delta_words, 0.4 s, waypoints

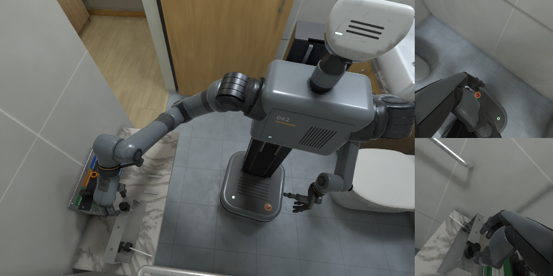R -316 728 150, -3 99 -11, -27 -11 -96, 41, tips 17 18 124, 26 76 125, 6 75 124, -13 40 66. L 387 1037 216, -76 64 11, -54 -72 43, 96, tips 17 13 122, 29 -106 123, 6 -107 125, -18 -107 121. Base. Camera 1700, -1 87 48, 100 2 0

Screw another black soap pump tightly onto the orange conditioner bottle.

R right 1 down 33 tipaway 0 close 1t500501500i500499500m500500500r500500500 B500500500
